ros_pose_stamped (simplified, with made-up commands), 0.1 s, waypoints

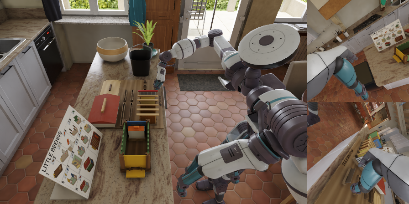R 506 -484 1028, 44 -5 -90, 13 99 1, 48, tips 22 12 153, 21 105 155, 8 54 93. L 526 543 1492, 0 0 -100, -100 0 0, 119, tips 21 14 152, 30 -130 154, 6 -130 154. Base. Camera 712 767 1986, -12 -74 -66, -99 14 2
right_pose: {position: {x: 0.5060, y: -0.4837, z: 1.0284}, orientation: {x: 0.062, y: 0.972, z: -0.011, w: 0.224}}
right_gripper: {position: 0.0477}
right_thumb: {thumb_x: 0.0218, thumb_y: 0.0116, thumb_z: 0.1531}
right_index: {index_x: 0.0214, index_y: 0.1049, index_z: 0.1546}
right_middle: {middle_x: 0.0085, middle_y: 0.0545, middle_z: 0.0934}
left_pose: {position: {x: 0.5256, y: 0.5431, z: 1.4922}, orientation: {x: 0.706, y: -0.708, z: -0.001, w: 0.000}}
left_gripper: {position: 0.1190}
left_thumb: {thumb_x: 0.0214, thumb_y: 0.0137, thumb_z: 0.1519}
left_index: {index_x: 0.0299, index_y: -0.1296, index_z: 0.1536}
left_middle: {middle_x: 0.0058, middle_y: -0.1301, middle_z: 0.1545}
base: {forward: 0.0000, left: 0.0000, turn_left: 0.000}

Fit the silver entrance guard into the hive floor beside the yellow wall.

right_pose: {position: {x: 0.5055, y: -0.4841, z: 1.0189}, orientation: {x: 0.062, y: 0.972, z: -0.011, w: 0.224}}
right_gripper: {position: 0.0474}
right_thumb: {thumb_x: 0.0220, thumb_y: 0.0126, thumb_z: 0.1531}
right_index: {index_x: 0.0217, index_y: 0.1031, index_z: 0.1548}
left_pose: {position: {x: 0.5251, y: 0.5434, z: 1.4919}, orientation: {x: 0.707, y: -0.707, z: 0.000, w: 0.000}}
base: {forward: 0.0001, left: 0.0006, turn_left: 0.001}
